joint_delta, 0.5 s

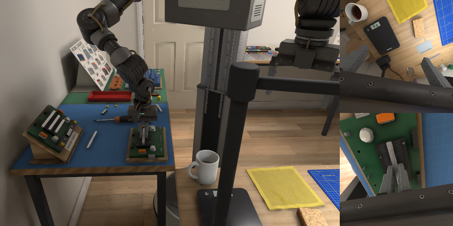R joints 63 10 -114 90 -60 -27 -51, 383 -88 52, 0 0 -100, 63 -78 0, 8. L joints -42 132 17 127 -46 6 152, 399 412 363, 0 0 -100, 0 100 0, 110. Torso joints 927. Camera 998 479 590, -72 -51 -47, -59 81 2

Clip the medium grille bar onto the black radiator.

R486496494471520501476492 L498502501498500501500500
